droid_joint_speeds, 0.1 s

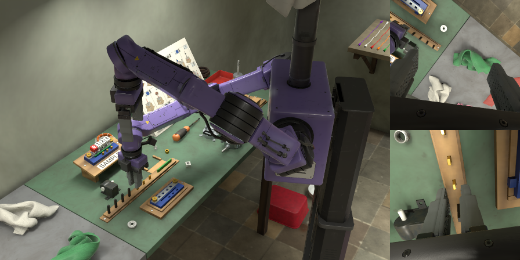R joints 66 -2 109 54 23 111 132, 566 35 870, 0 0 -100, -90 44 0, 18. L joints 151 38 48 89 -8 -117 74, 488 236 1239, 0 0 -100, 0 100 0, 94. Torso joints 783. Base. Camera 159 1236 1916, 13 -82 -55, -99 -15 -1

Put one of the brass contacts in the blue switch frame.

[-0.20, -0.09, 0.24, -0.10, -0.32, 0.01, -0.11, 0.81, 0.00, 0.00, 0.00, 0.00, 0.00, 0.00, 0.00, 0.00, -0.001, 0.000, 0.000, 0.00]
